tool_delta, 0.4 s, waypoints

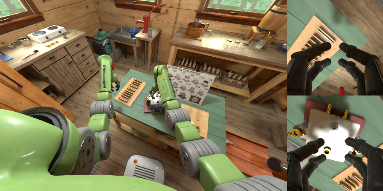R 108 659 490, 0 100 0, -95 0 -32, 39, tips 19 -27 147, 18 27 147, -18 28 147, -18 -27 147. L -241 617 530, 0 100 0, -97 0 -23, 14, tips 18 15 146, 18 -15 146, -18 -15 147, -18 15 147. Base. Camera 836, 0 80 60, 100 0 0

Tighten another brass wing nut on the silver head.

R514462500500501412499t499500500i500500500m500500500r500500500 L500500500500500500499t500499500i500499501m500500500r500500499 B500501500
